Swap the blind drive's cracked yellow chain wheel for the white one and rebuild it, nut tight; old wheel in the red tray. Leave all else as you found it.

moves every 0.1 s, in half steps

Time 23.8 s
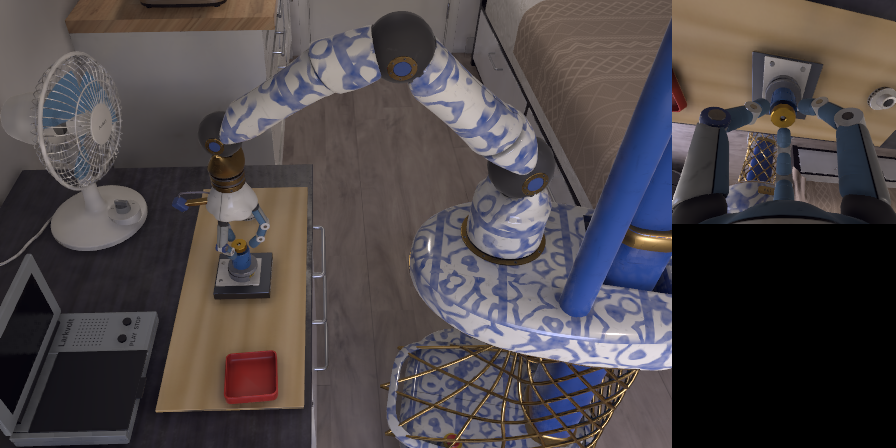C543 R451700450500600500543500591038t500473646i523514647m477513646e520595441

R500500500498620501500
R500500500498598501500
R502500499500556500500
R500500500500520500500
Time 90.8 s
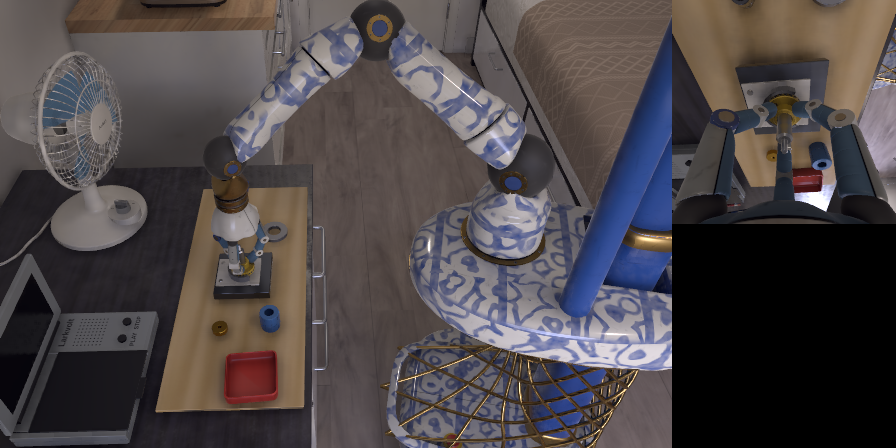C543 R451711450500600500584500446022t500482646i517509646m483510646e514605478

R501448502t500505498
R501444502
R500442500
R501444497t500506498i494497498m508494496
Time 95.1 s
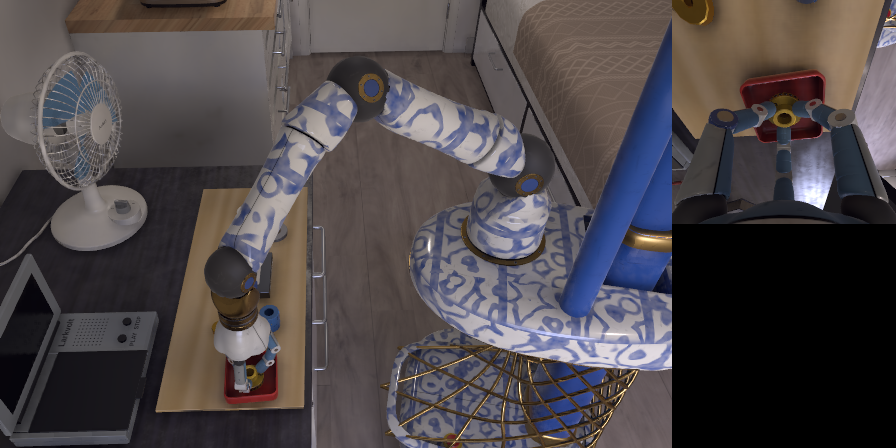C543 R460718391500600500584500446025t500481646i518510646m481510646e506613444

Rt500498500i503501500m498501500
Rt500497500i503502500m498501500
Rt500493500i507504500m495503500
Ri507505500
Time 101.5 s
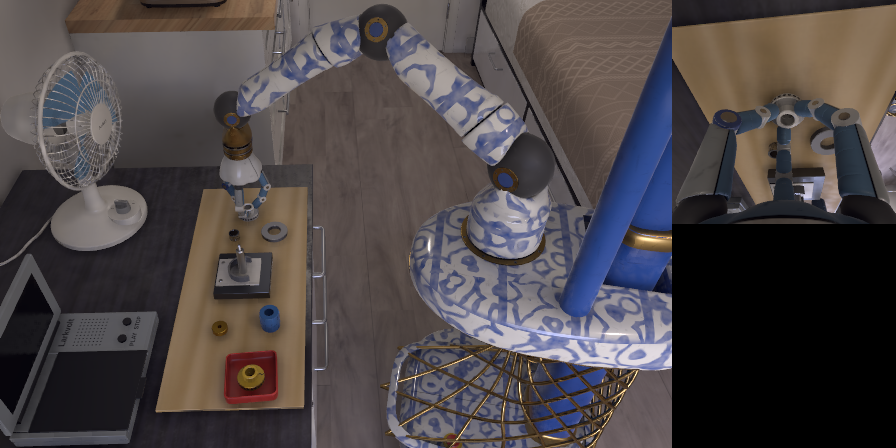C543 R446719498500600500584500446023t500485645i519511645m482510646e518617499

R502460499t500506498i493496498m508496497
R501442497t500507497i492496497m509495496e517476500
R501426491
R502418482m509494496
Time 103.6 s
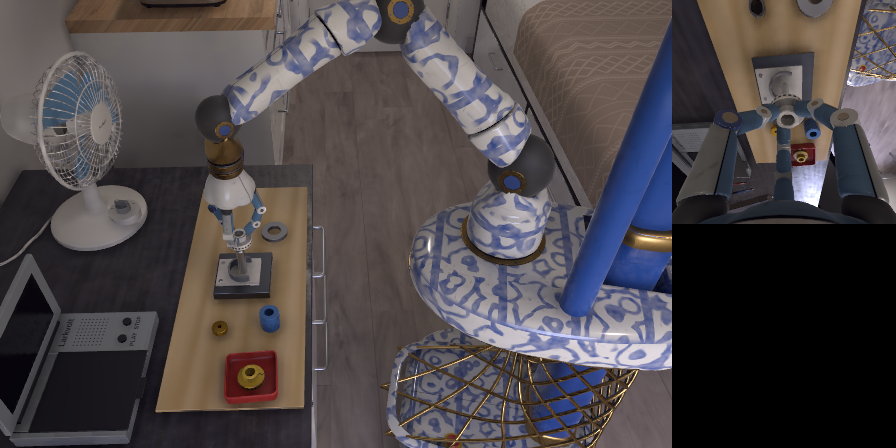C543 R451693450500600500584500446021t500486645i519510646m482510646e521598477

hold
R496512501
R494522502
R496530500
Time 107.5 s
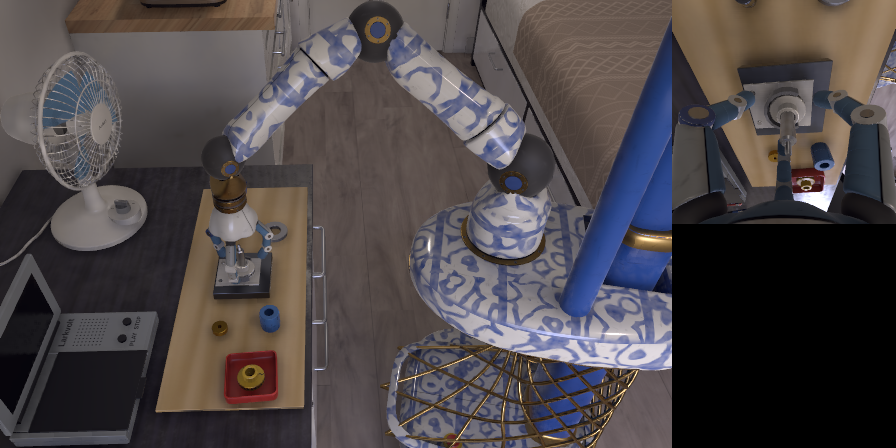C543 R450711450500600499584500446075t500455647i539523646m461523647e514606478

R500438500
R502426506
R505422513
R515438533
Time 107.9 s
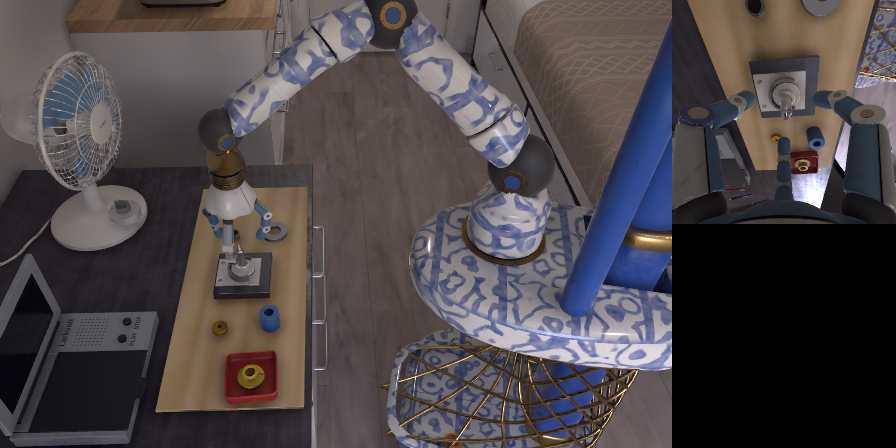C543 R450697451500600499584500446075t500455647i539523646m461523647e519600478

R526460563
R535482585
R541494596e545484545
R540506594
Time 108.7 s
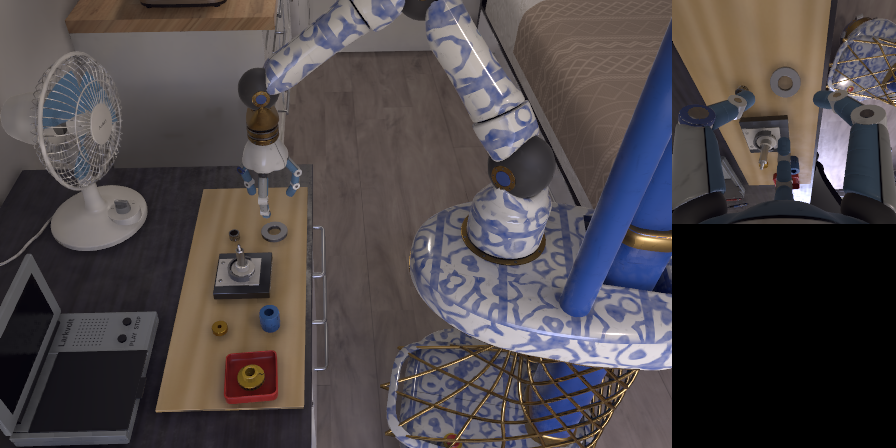C543 R463700482500600499584500446075t500455647i539523646m461522647e533595492

R503566507
R503546501
R500522500
hold
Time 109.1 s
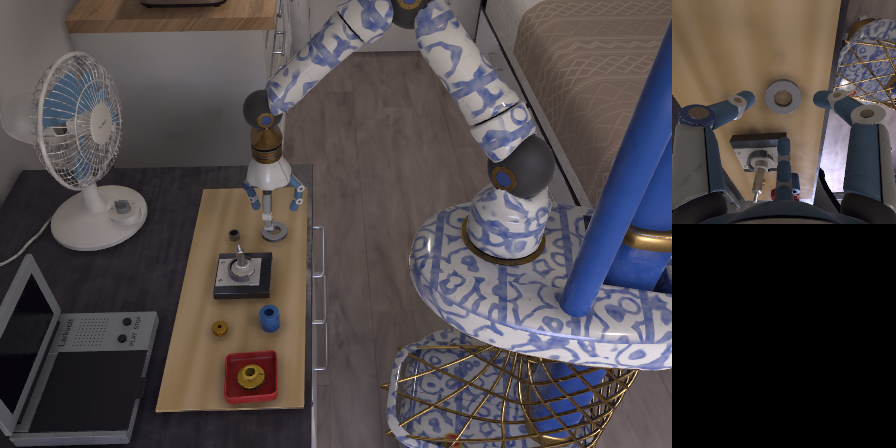C543 R464710483500600500584500446075t500455647i539523646m461522647e529600494

hold
hold
hold
R500512500
R497526499
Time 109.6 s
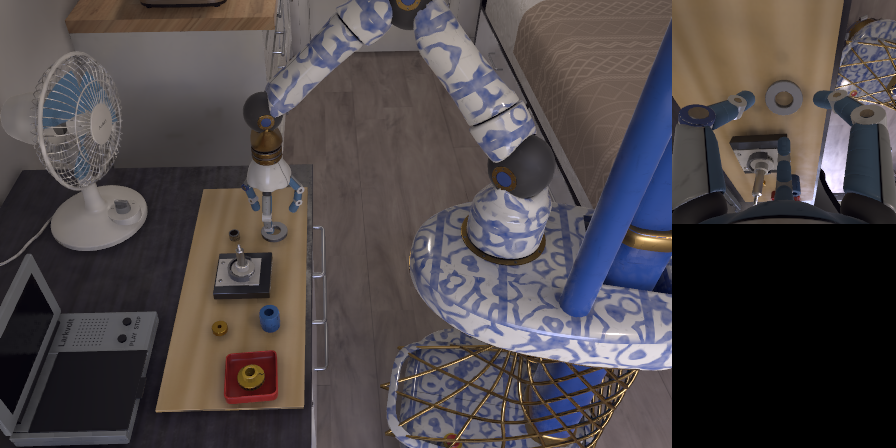C543 R464712483500600500584500446075t500455647i539523646m461522647e528600494

R497540499
R500546500
R500542500
R500534500
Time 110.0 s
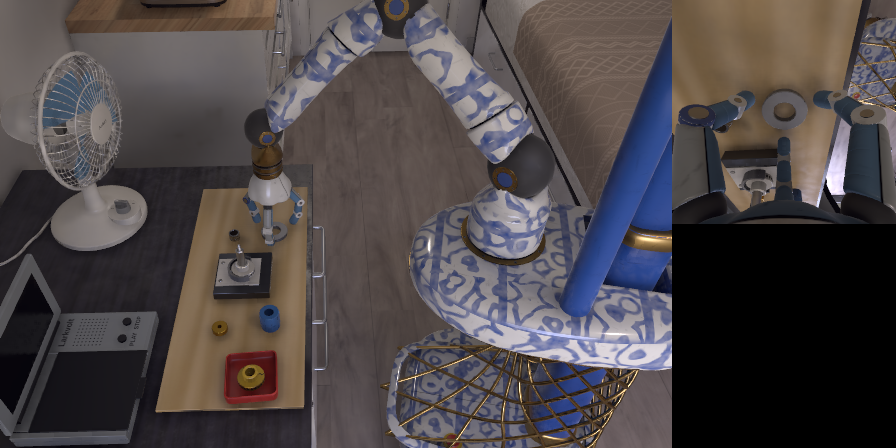C543 R463720483500600500584500446075t500455647i539523646m461522647e525604495

R500518500
R502508499
hold
R500502500
hold
Ri499500501
Rm500501500
hold
Rt500503500i497499501m503499500
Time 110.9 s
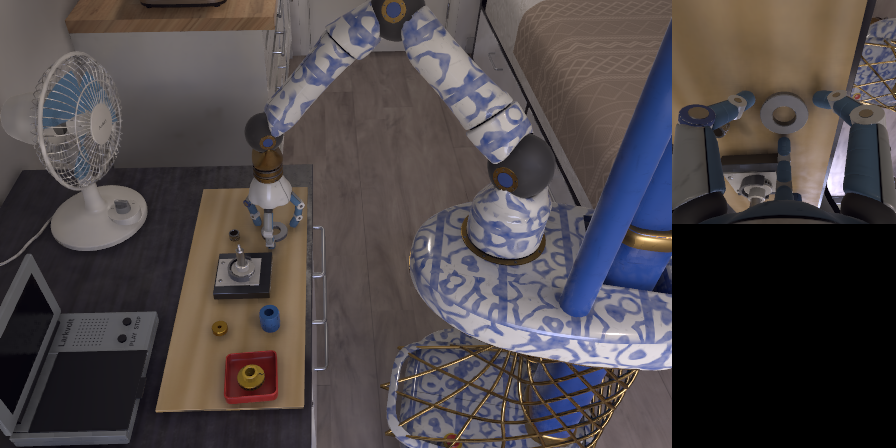C543 R463722483500600500584500446074t500455647i539522646m461523647e523606495

Rt500505500i495498500m504497500
Rt500505500m504497500
Rt500505500m504497500
Rt500505500i496498500m504497500
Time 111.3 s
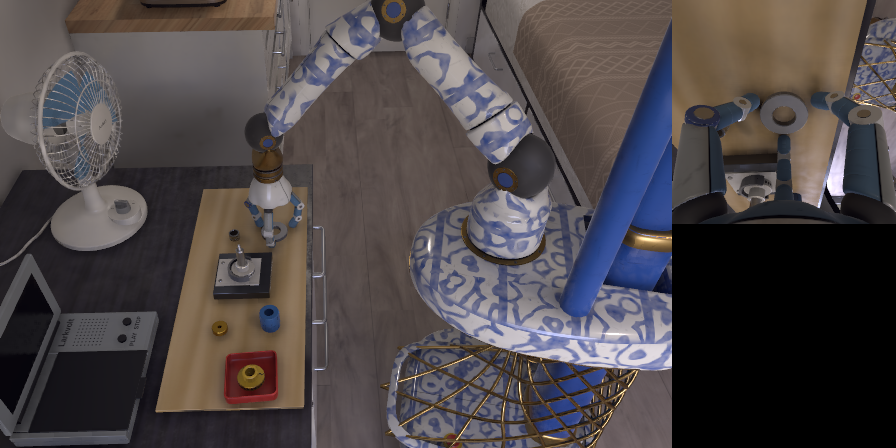C543 R464722483500600500584500446065t500461647i537521646m465520647e523606495

Rt500506500i496498500m504497500
Rt500506500i496498500m505497500
Rt500506500i496498500m505498500
Rt500506500i496498500m505498500
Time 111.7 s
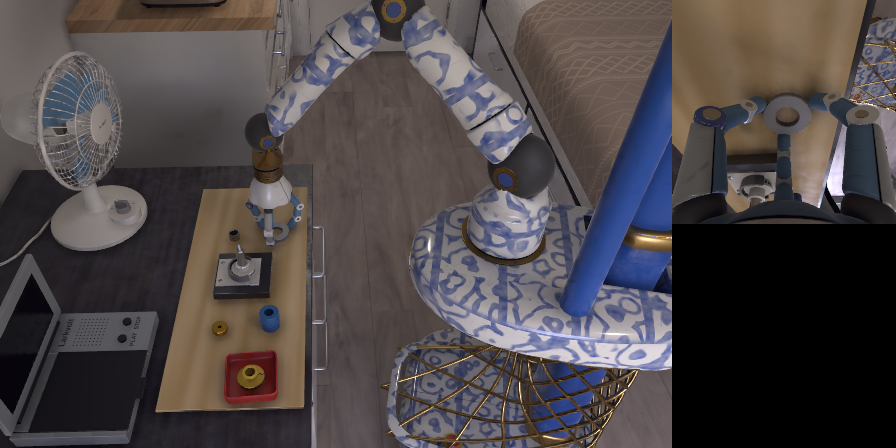C543 R464722483500600500584500446055t500469647i534520646m469518647e523606495

Rt500506500i496498500m505497500
Rt500503500i496498500
Rt500502499i499499500m502499499
Rt500505498i495497499m506496498
Rt500509497i490494498m510493497
R500500500t500510497i488493497m512492496
R500488500
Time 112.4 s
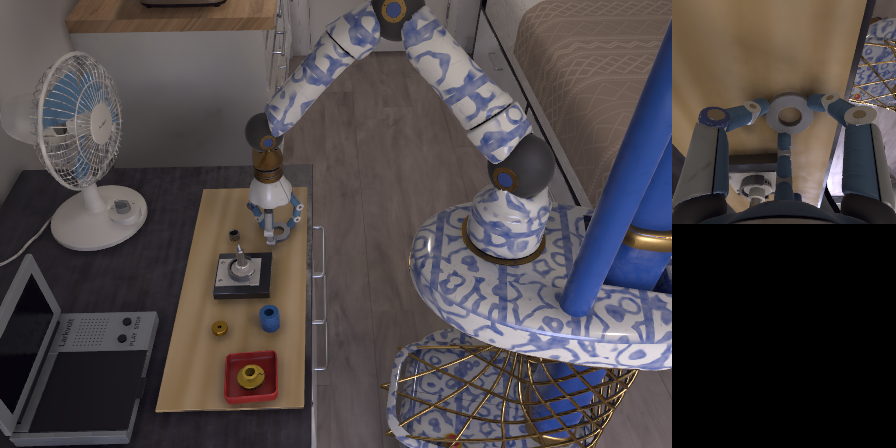C543 R464722483500600500584500446050t500472647i532519646m471517647e524605495

R500472500t500509497
R500452500
R499436496m512493496
R496422491
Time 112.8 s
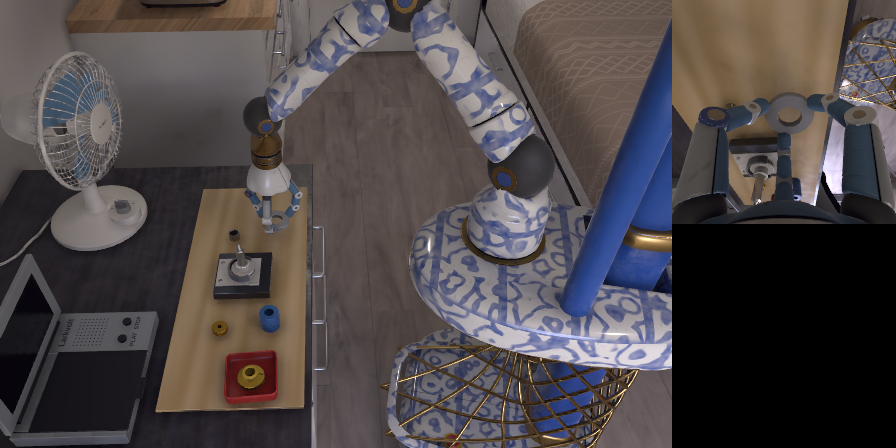C543 R463711482500600500584500446050t500472647i532519646m471517647e527601494

R493414481
R488414468
R482424451
R473446429
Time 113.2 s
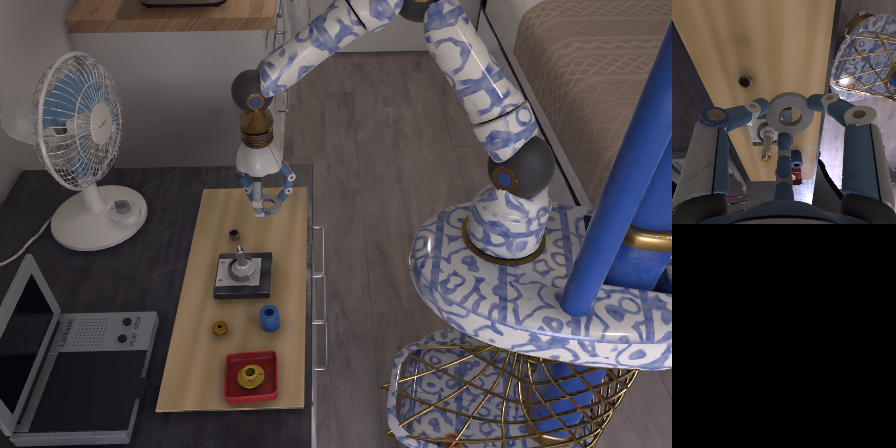C543 R460694475500600500584500446050t500472647i532519646m471517647e532594489

R467468414
R463488407
R463500407
R470512421
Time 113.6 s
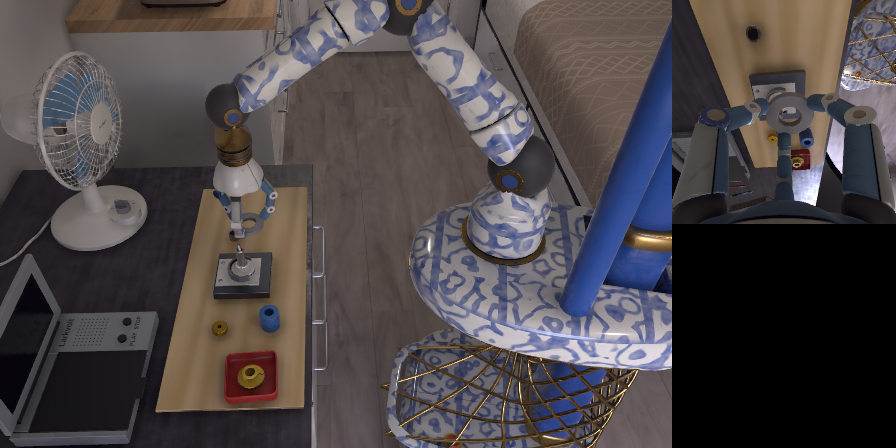C543 R453692456500600500584500446050t500472647i532519646m471517647e524596480

R478518442
R489516470
R496508489
hold
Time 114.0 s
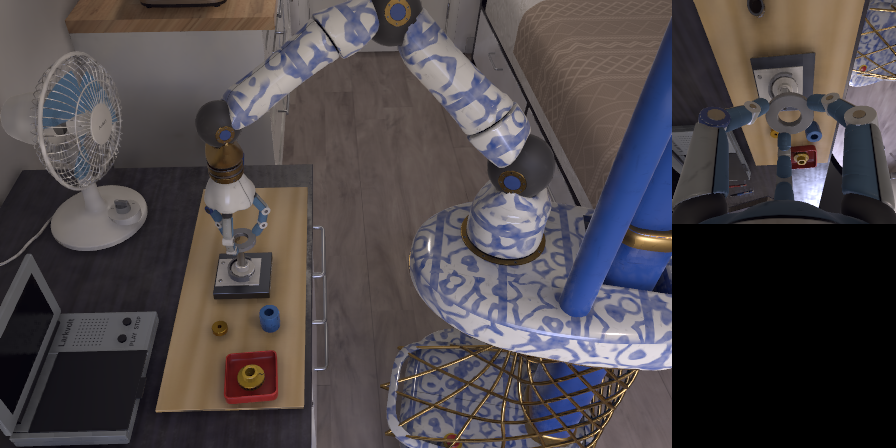C543 R451695450500600500584500446050t500472647i532519646m471517647e520599477

R501502502
hold
hold
hold
R494510500
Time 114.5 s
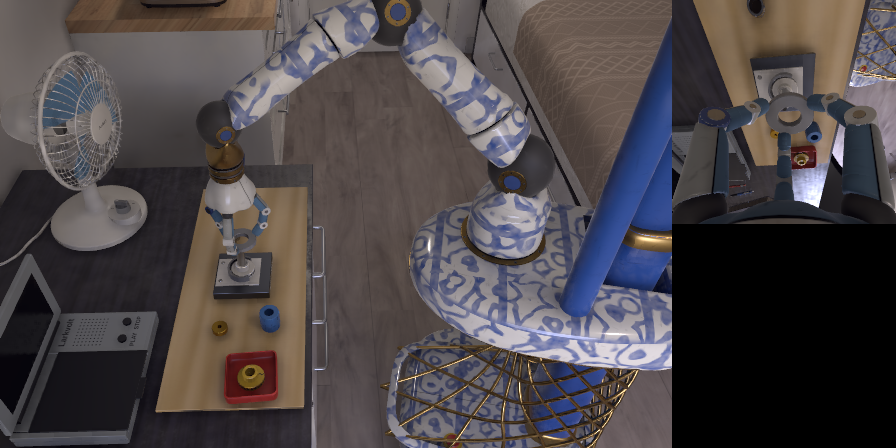C543 R451695450500600500584500446050t500472647i532519646m471517647e520599477

R489520500
R491528499
R497532499
R500536500
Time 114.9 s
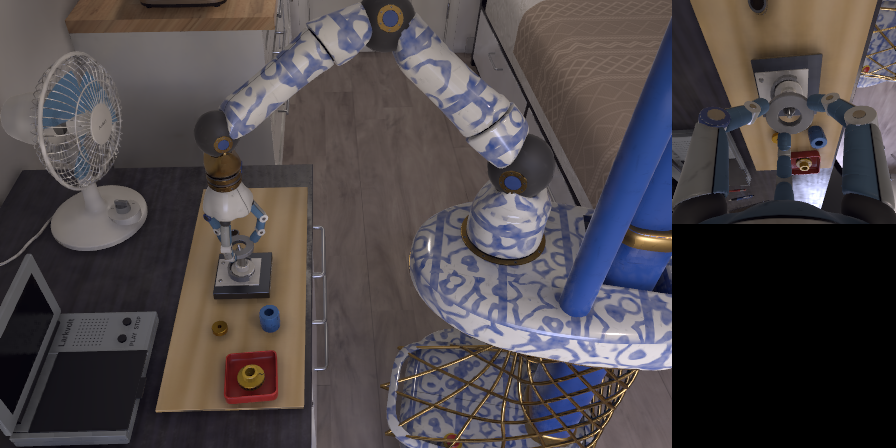C543 R449701450500600500584500446050t500472647i532519646m471517647e517602477

R500540500
R500542500
R500540500
R500534500
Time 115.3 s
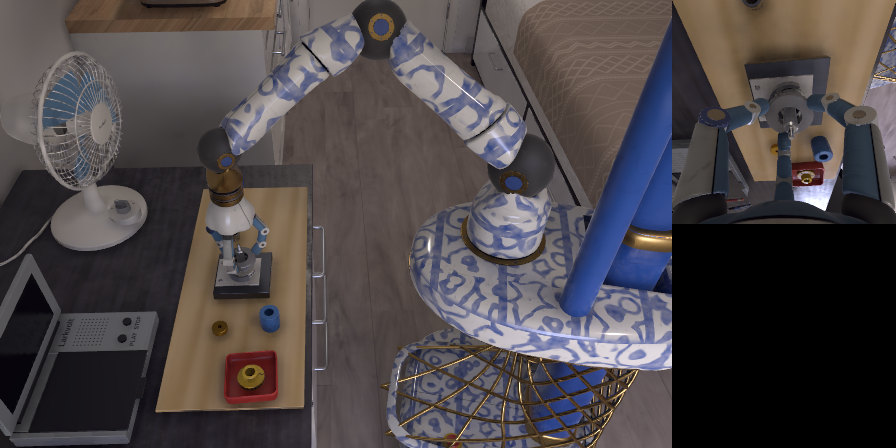C543 R449709450500600500584500446050t500472647i532519646m471517647e514605477

R500524500
R500514500
hold
hold
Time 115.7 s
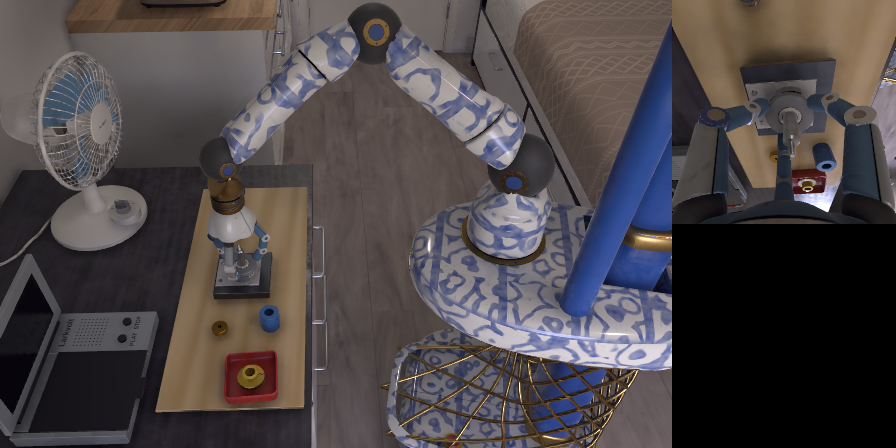C543 R449713450500600500584500446051t500472647i533519646m471517647e513607477

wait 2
Rt500504499i494497499m506497499
Rt500499500i499500500m501500500
Ri501500500m499500500
Rt500499500i501501500m499501500
Rt500498500i502501500m498501500
Rt500497500i502501500m498501500
Rt500490500i506503500m495503500
Ri504502500m496502500
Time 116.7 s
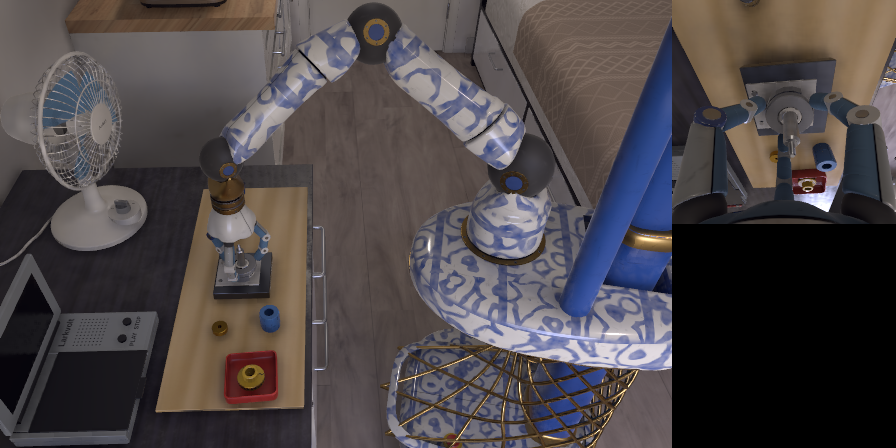C543 R449713450500600500584500446060t500466647i536521647m468519647e513607477

Ri501501500m498501500
Ri498499500
Ri497498500
R500498500i497498500
R500488500
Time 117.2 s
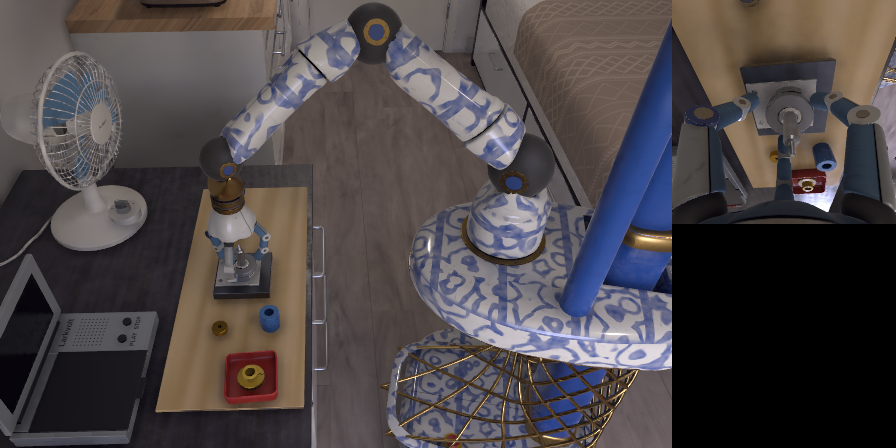C543 R449712450500600500584500446065t500460647i536521647m466520647e513607477

R500474500
R503454501
R503432501499500498500
R498424511
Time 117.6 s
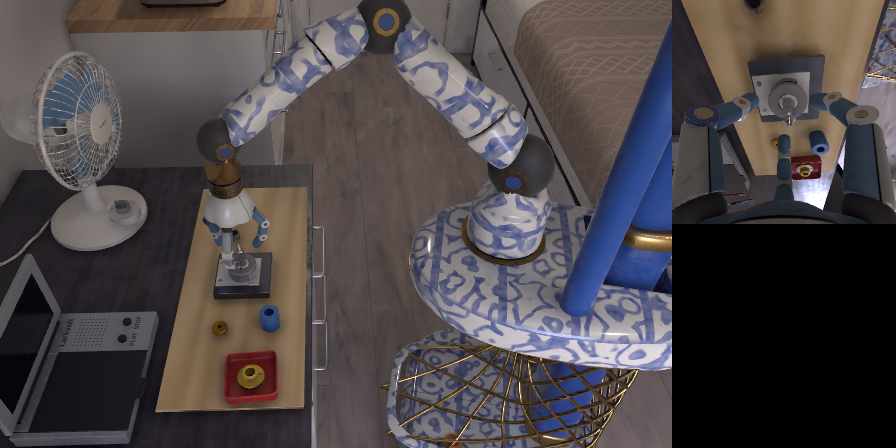C543 R449701450500600500584500446065t500460647i535520647m466520647e516603477

R492428529
R486446554
R480470582
R476494599500500500500e502522544
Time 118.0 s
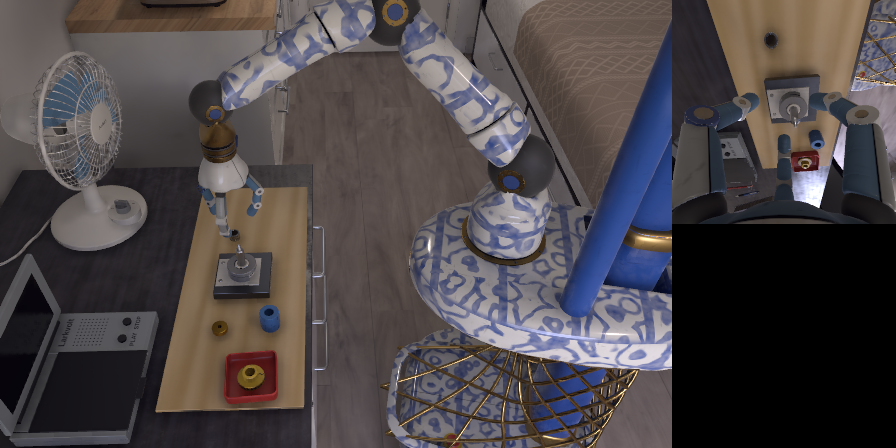C543 R446692463500600499584499446064t500460647i535520647m466520647e520601481

R475512604
R480534587
R486562559
R492576529
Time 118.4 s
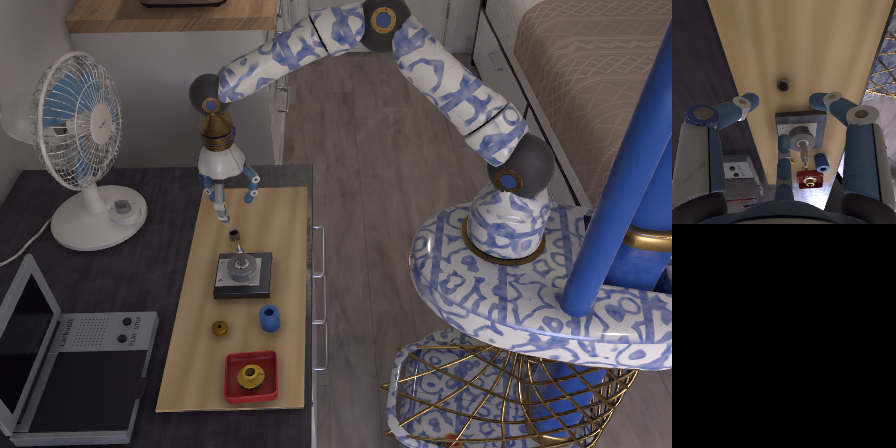C543 R442701479501600499584499446064t500460647i535520647m466520647e517608489

R498570511
R501550502
R500524500
R500506500
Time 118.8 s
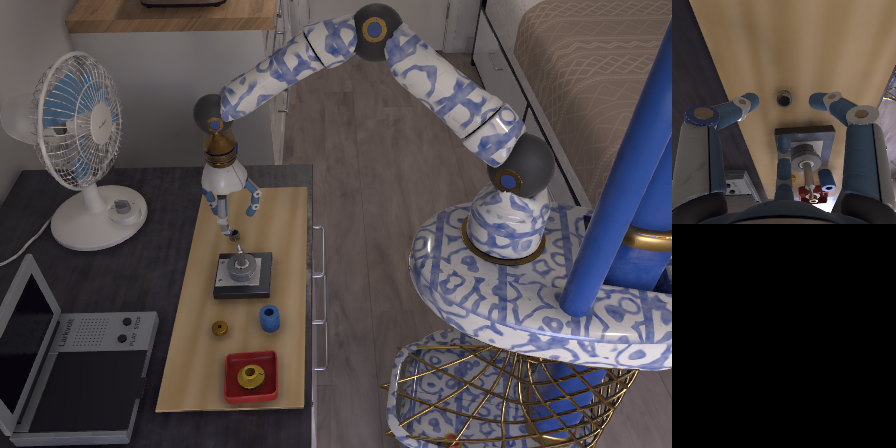C543 R442710480500600500584499446064t500460647i535520647m466520647e515613490

hold
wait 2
R501510497t500506500i495497500m505497500
R501524497t500512500i490494500m510494500
R499538498t500502499i498499499m502498499
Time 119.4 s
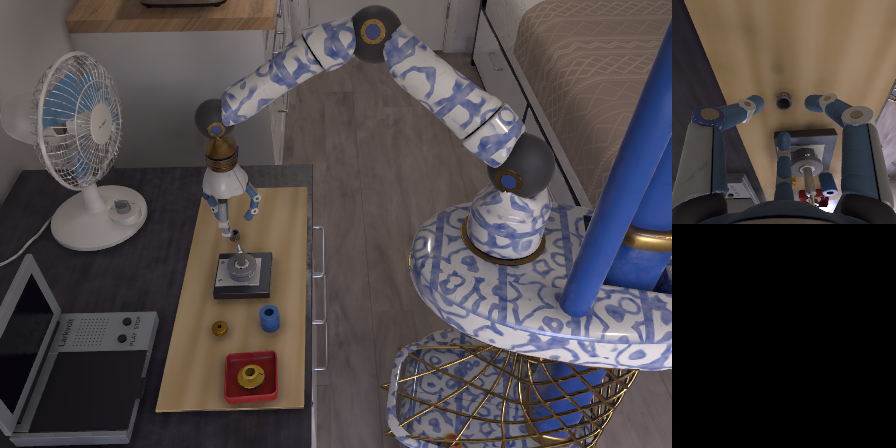C543 R442713479500600500584500446050t500468647i529517647m472517647e514614490

R500544500t500506498i493496498m507496498
R500540500t500504500i497498500m504498500
R502530499t500504501
R500516500t500500501i500500501m499501501
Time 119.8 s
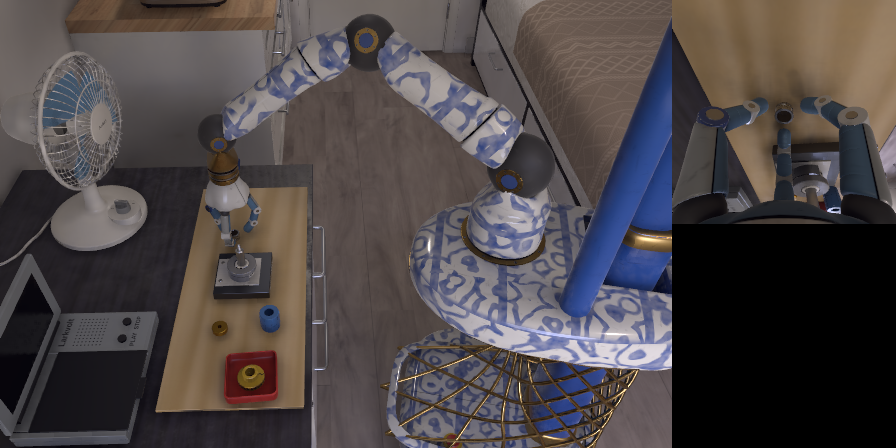C543 R442721479500600500584499446043t500471647i526515646m475515647e512618491

R500506500t500503499i495497499m505497499
Rt500501500i498499500m501499500
Rt500503499i497498499m504498499
Rt500500501i501500500m499501500
hold
Ri501501501
hold
Rt500504499i499500500m502499500
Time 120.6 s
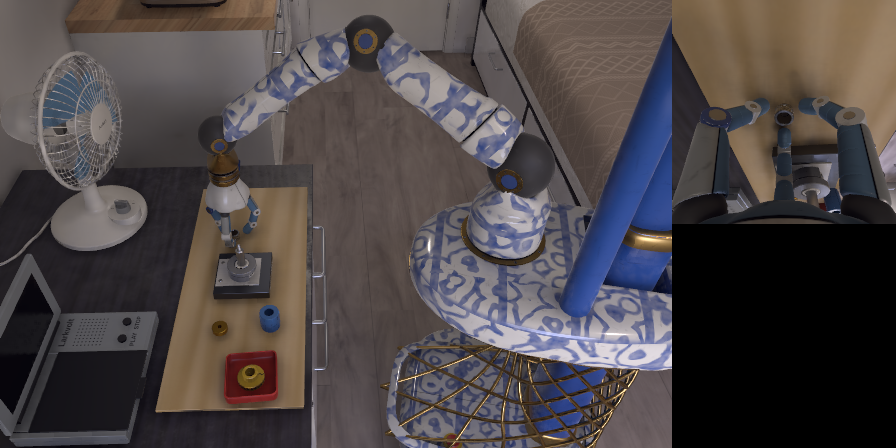C543 R442721479500600500584500446040t500472647i524514647m476514646e512618491

Rt500507499i496498500m503498500
Rm503498500
Rt500505500i496498500m503498500
Rt500504500i496498500m503498500
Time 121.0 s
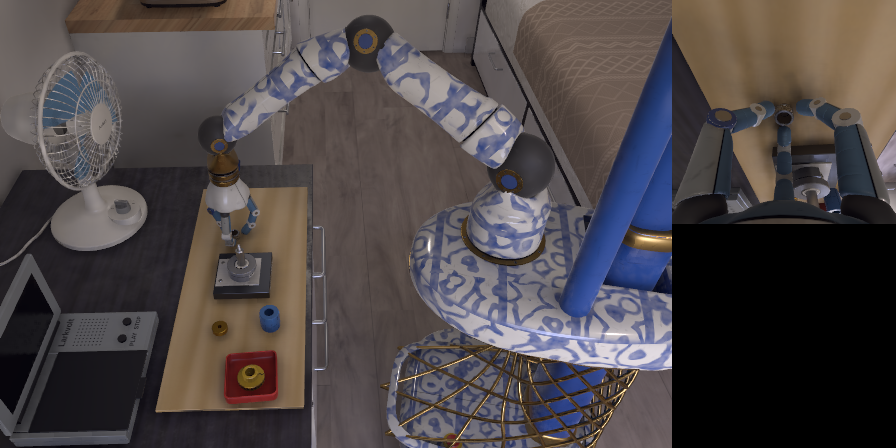C543 R442721479500600500584500446030t500479646i521512646m479512646e512618491

Rt500504500i496498500m503498500
Rt500505500i496497500m504498500
Rt500504500i496497500m504498500
Rt500504500i496497500m504498500
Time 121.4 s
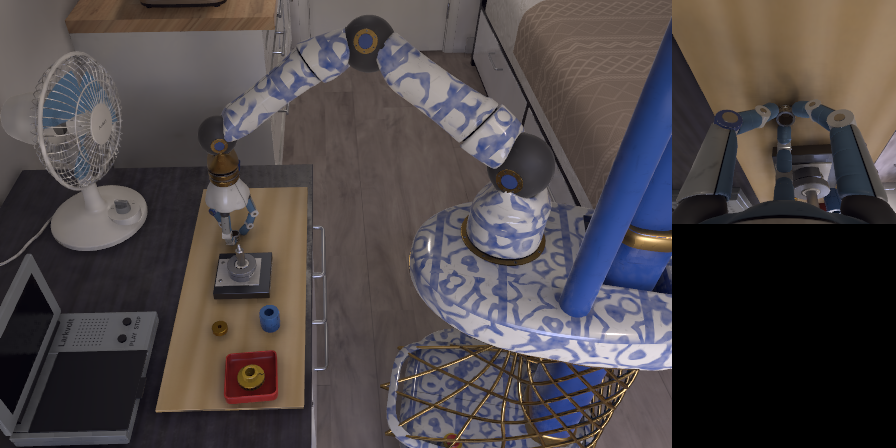C543 R442721479500600500584500446021t500484647i517510647m483510647e512618491

Rt500501499i498499499m501499499
Rt500504498i494497497m505497497
Rt500507496i490495494m509494495
R500498500t500509496i489494494m510494495
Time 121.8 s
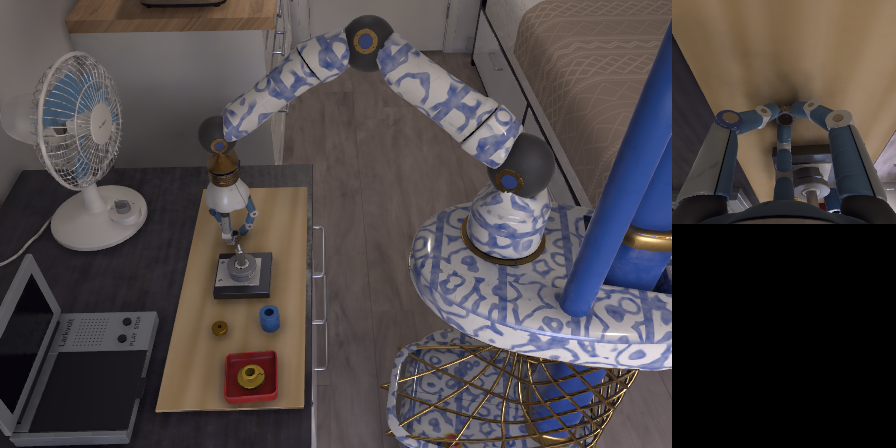C543 R442721479500600500584500446019t500485646i516509647m484510646e512618491

R500484500t500508496i490494495
R500466500
R502442499
R503424497
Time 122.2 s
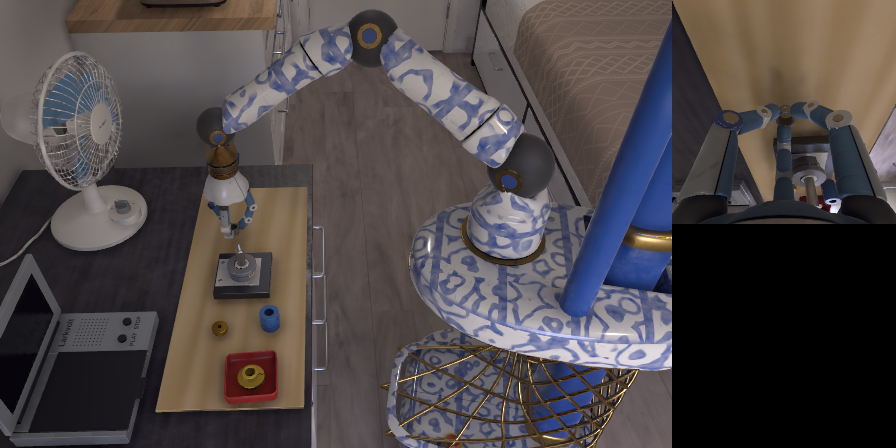C543 R442715479500600500584500446018t500486646i515509646m484509646e513615490

R504412488
R507406474
R514416452
R522430428
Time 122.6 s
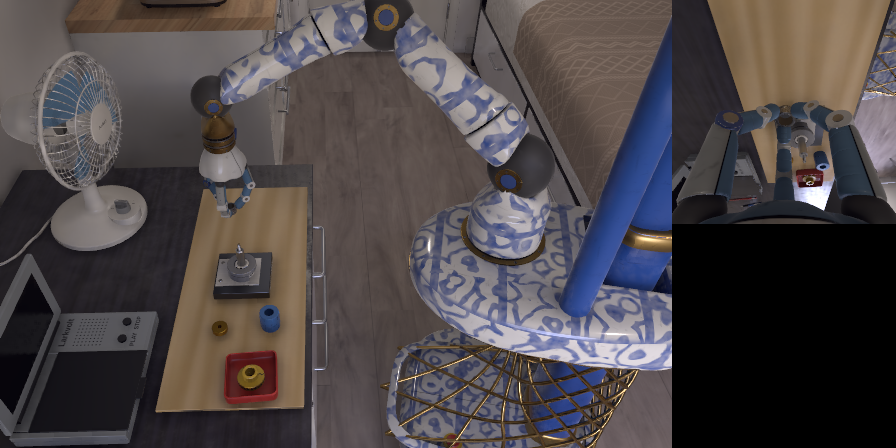C543 R444696474500600500584500446018t500486646i515509646m484509646e519605487

R527460408
R528486399
R526508411
R519518433
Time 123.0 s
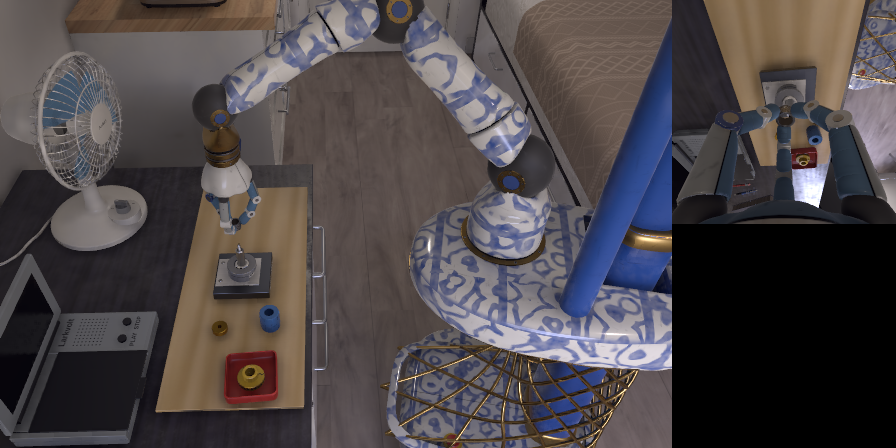C543 R449692455500600500584500446018t500486646i515509646m484509646e521599479

R512516463
R503510486
hold
R500502500
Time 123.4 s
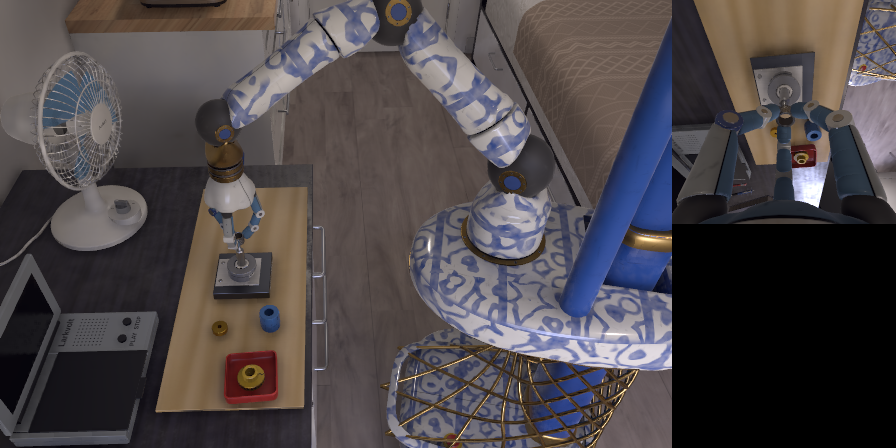C543 R451694450500600500584500446018t500486646i515509646m484509646e520599477

hold
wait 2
R499510503
R499522503
R499528503
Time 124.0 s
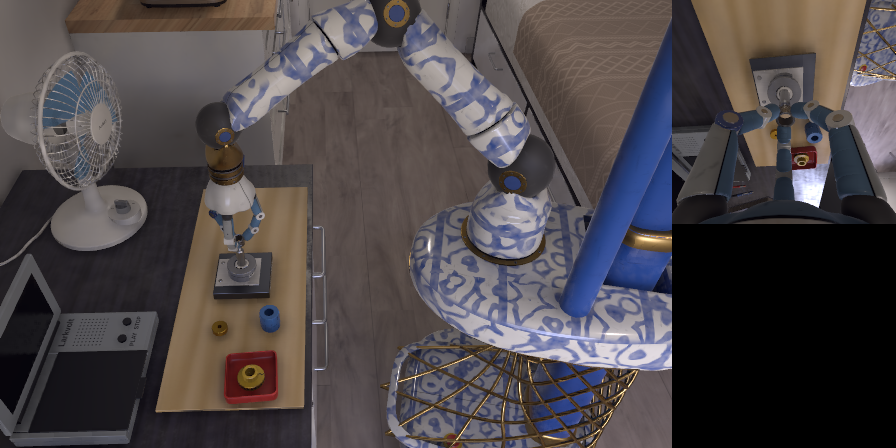C543 R450697450500600500584500446018t500486646i515509646m484509646e519600477

R500528500
R500530500
R500532500
R500534500e488516507
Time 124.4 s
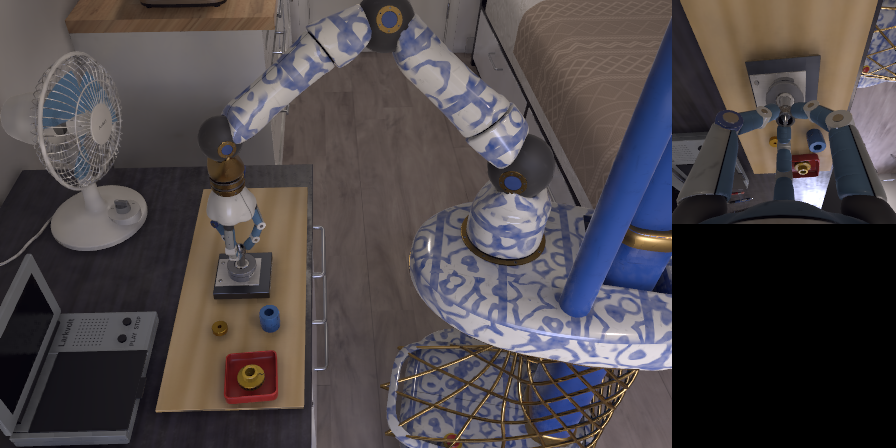C543 R450703450500600500584500446018t500486646i515509646m484509646e517602477

R500532500e488516507
R500528500e491512504
R500520500e494508500
R500512500e496506501
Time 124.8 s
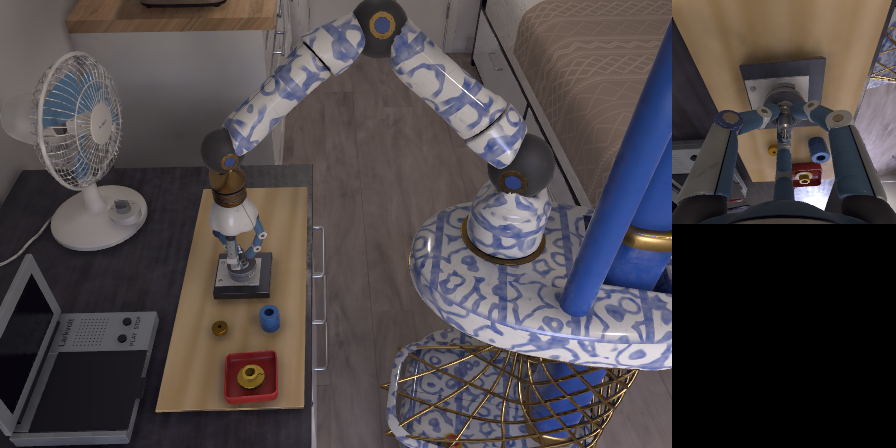C543 R450709450500600500584500446018t500486646i515509646m484509646e515605478

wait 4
Rt500504499i496497498m505497498
Rt500501500i499500500m501500500
Rt500499500i501500500m499500500
Rt500498500i501501500m498501500
Rt500498499i502501499
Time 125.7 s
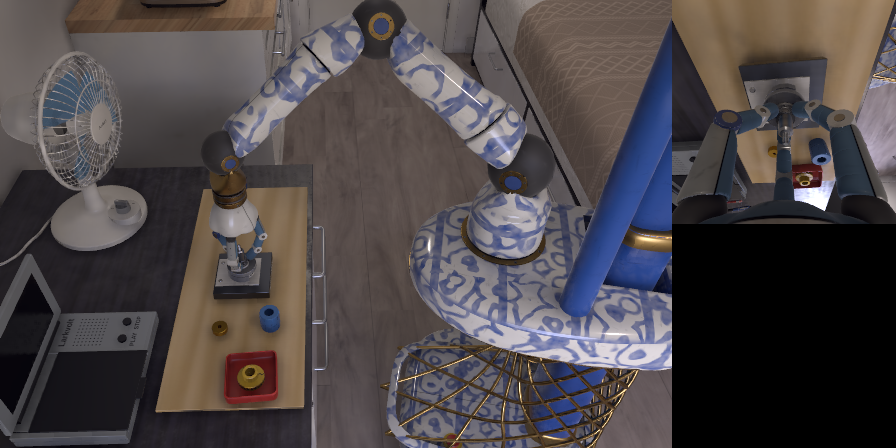C543 R450710450500600500584500446022t500484646i517510646m482510646e514605478

Rt500497500i502501500m498501500
Rt500490500i507504500m493504500
Rt500485500i512507500m488507500
Rt500487500i510506500
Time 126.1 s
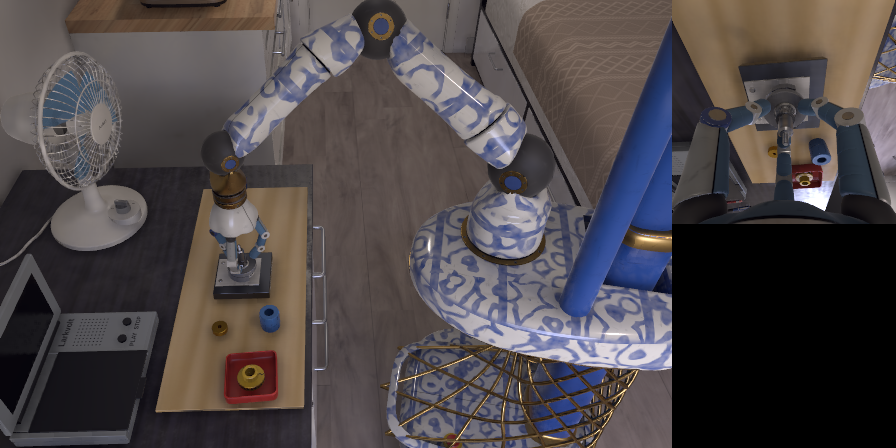C543 R450710450500600500584500446043t500471646i525515646m474515646e514605478

Rm494503500
hold
Rt500499500
hold
R501498502
R501490502
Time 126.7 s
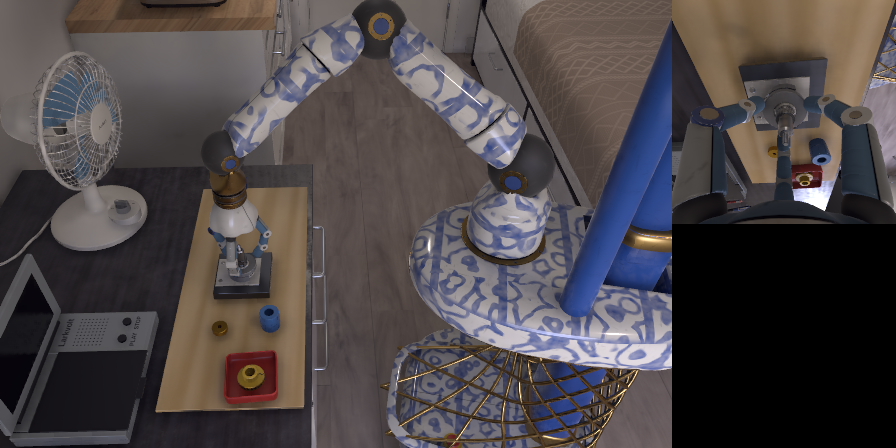C543 R450710450500600500584500446052t500467646i529517646m470517646e514605478

R500476500
R500456500
R502438499
R510432486
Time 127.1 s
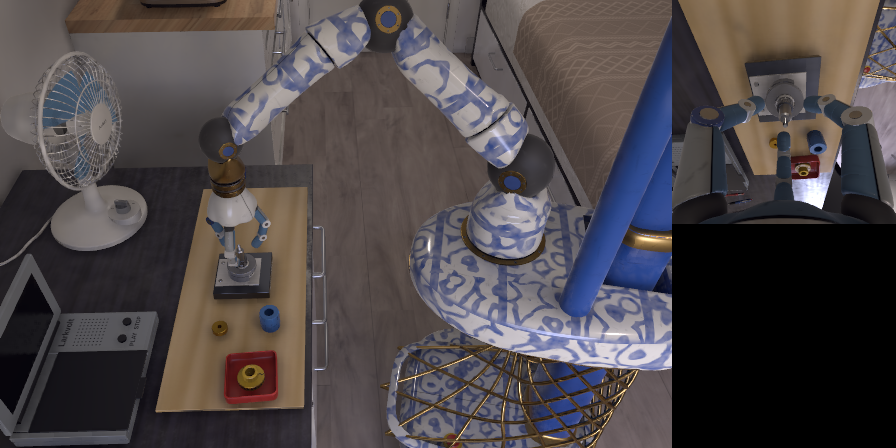C543 R450701450500600500584500446052t500467646i529517646m470517646e518602478

R520440462
R534458438
R544478419
R550496411
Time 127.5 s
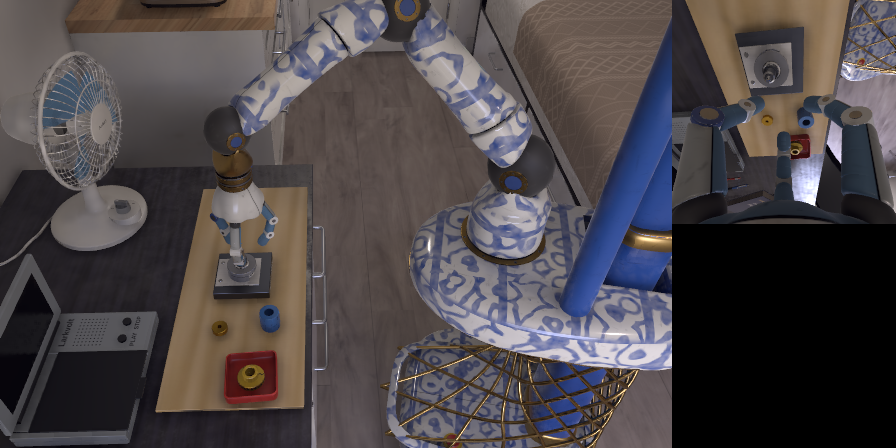C543 R457692439500600500584500446052t500467646i529517646m470517646e522595473

R550508411
R543524422
R533548440
R519562465
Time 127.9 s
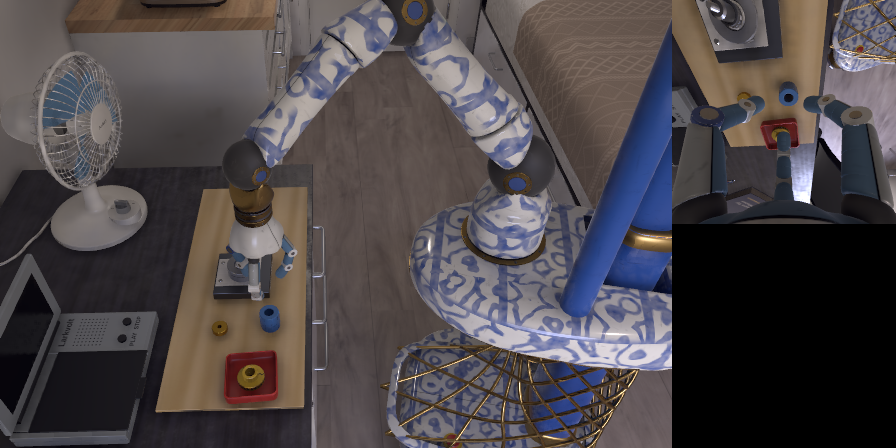C543 R466697423500600500584500446052t500467646i529517646m470517646e522594465

R507562485
R503546497
R500522500
R501506502
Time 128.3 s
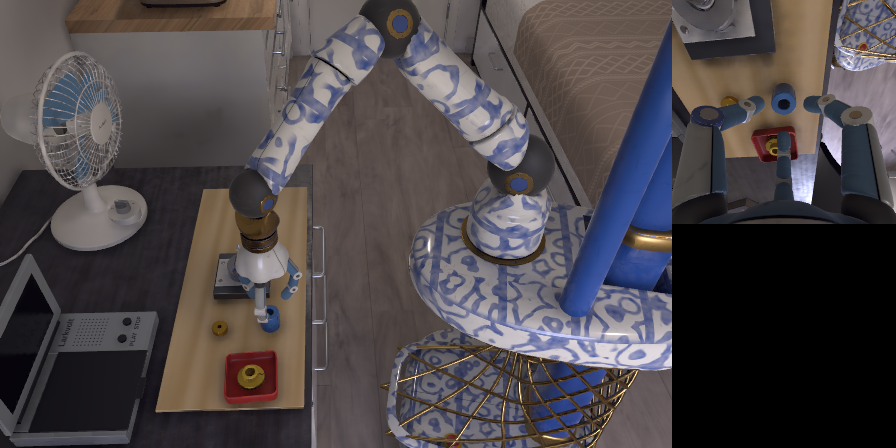C543 R467707421500600500584500446052t500467646i529517646m470517646e517597464

hold
hold
hold
R500518500
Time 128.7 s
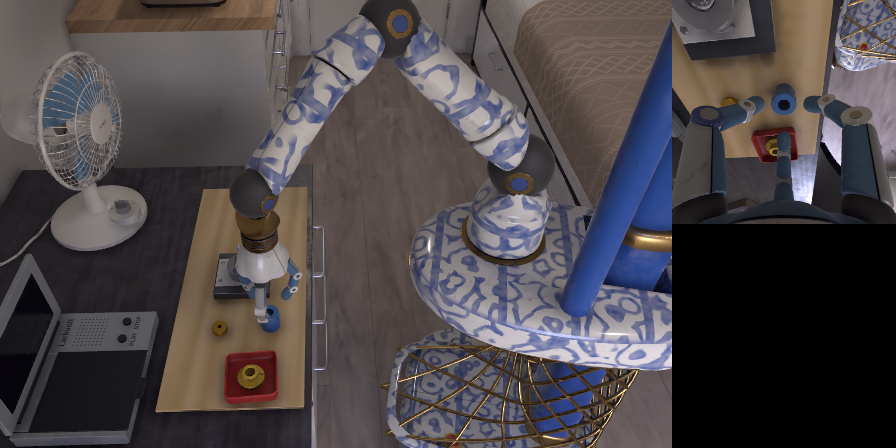C543 R467707421500600500584500446052t500467646i529517646m470517646e517597464

R499536503
R499546503
R500544500
R502528499
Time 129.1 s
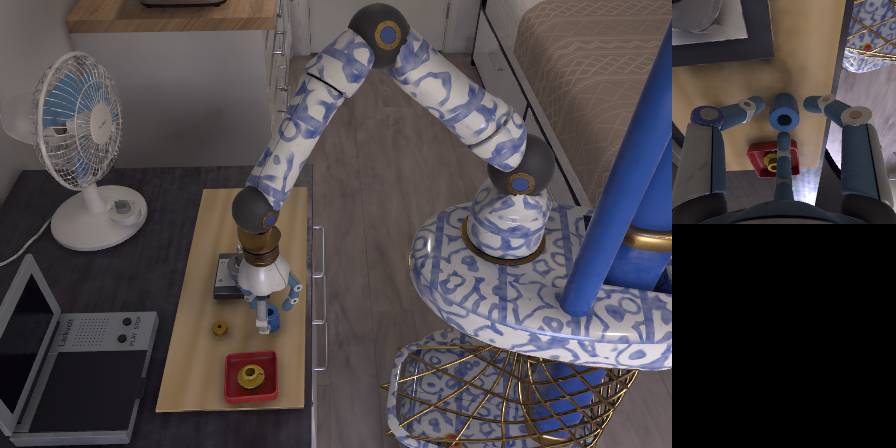C543 R467716421500600500584500446052t500467646i529517646m470517646e514601463

R500512500
hold
hold
hold
Rt500504500i497498500m504498500
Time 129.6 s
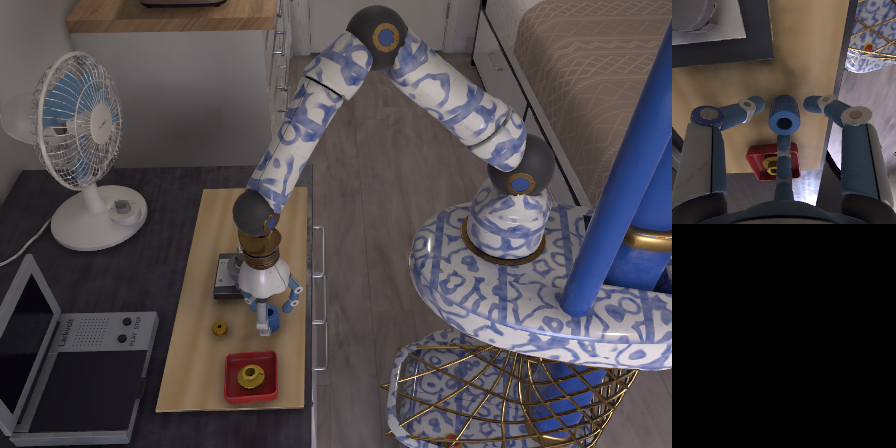C543 R467717421500600500584500446051t500467646i529517646m470517646e513602463

hold
Rt500504500i497498500m504498500
Rt500504500i497498500m504498500
Rt500504500i497498500m504498500
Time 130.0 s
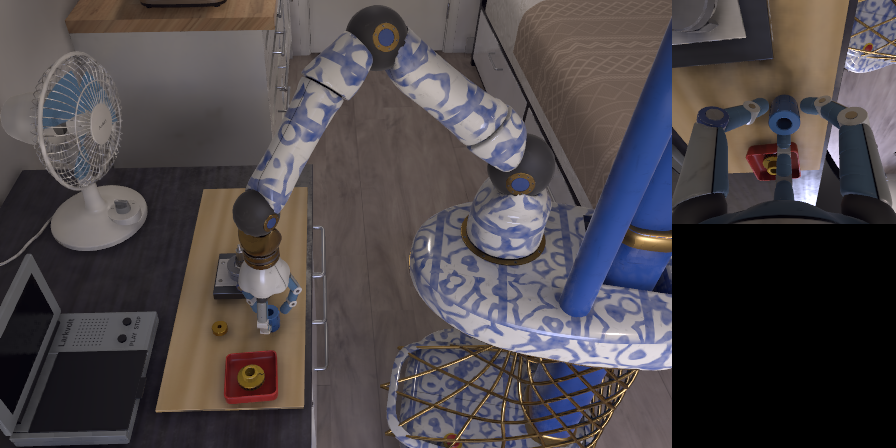C543 R467717421500600500584500446041t500472646i525515646m475514646e513602463

Rt500504500i497498500m504498500
Rt500504500i497498500m504498500
Rt500504500i497498500m504498500
Rt500504500i497498500m504498500
